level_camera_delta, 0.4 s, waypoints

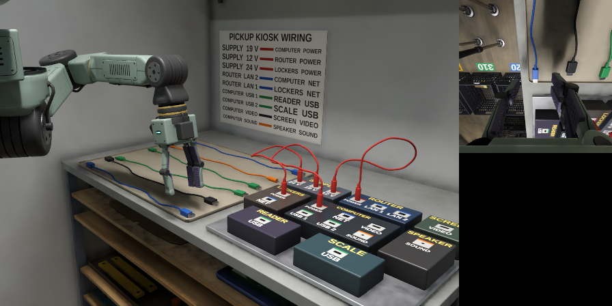R -105 328 883, 12 98 -13, 73 0 68, 58. Base. Camera 1207, 0 28 96, 100 1 0

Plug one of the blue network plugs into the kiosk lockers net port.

R498528504500501500463 B500500500
